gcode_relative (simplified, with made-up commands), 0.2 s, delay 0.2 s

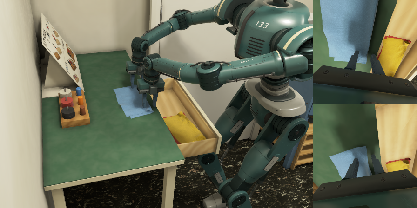R 458 -334 805, 5 0 -100, -100 0 -5, 38. L 449 -159 804, 4 0 -100, -100 0 -4, 36. Base. Camera 798 952 1583, -27 -79 -55, -95 30 4

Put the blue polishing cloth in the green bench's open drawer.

T1 G91 G1 X0.0 Y0.0 Z-5.2
T2 G91 G1 X1.0 Y0.0 Z-4.8
